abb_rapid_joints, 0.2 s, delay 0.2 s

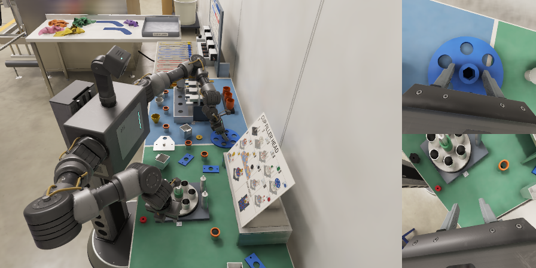R joints 136 55 -124 129 -63 27 -102, 410 -296 1018, 1 26 -97, 100 -4 0, 46. L joints 101 65 -124 123 -57 -37 -20, 487 447 826, 47 17 -87, 34 -94 0, 64. Torso joints 672. Base. Camera 648 -809 1869, -19 75 -64, 96 27 3
T_ROB_R: MoveAbsJ [136.1,55.1,-123.5,129.2,-62.9,26.9,-102.2], vmax, fine, tool0;
T_ROB_R: g_MoveTo 46.2;
T_ROB_L: MoveAbsJ [100.9,65.1,-123.7,122.7,-57.5,-37.4,-19.6], vmax, fine, tool0;
T_ROB_L: g_MoveTo 63.8;
Set_torso [672.1];
Set_base [0.0,0.0,0.0];

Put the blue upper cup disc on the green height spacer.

T_ROB_L: MoveAbsJ [100.7,65.3,-123.6,122.6,-57.2,-37.3,-20.3], vmax, fine, tool0;
T_ROB_L: g_MoveTo 3.7;
